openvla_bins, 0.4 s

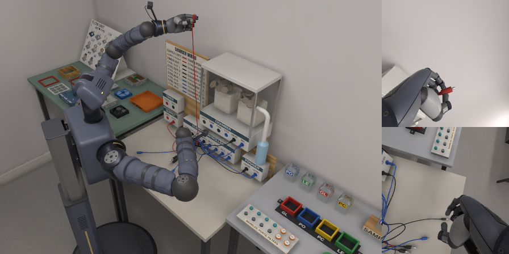R -6 174 1585, -14 24 96, 37 91 -18, 9, tips 18 30 106, 18 64 108, 7 43 74, -10 40 66, -22 39 60. L 24 -461 1427, 85 18 -50, -52 52 -68, 0, tips 17 -35 105, 19 -57 107, 6 -45 63, -10 -43 56, -22 -42 51. Base. Camera 2133, 1 -79 -61

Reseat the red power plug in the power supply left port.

128 128 128 128 128 128 25 128 128 128 128 128 128 128 128 128 128 128 128 128 128 128 125 106 107 128 128 128 0 129 128 127 128 128 128 128 128 128 128 128 128 128 128 128 128 128 128
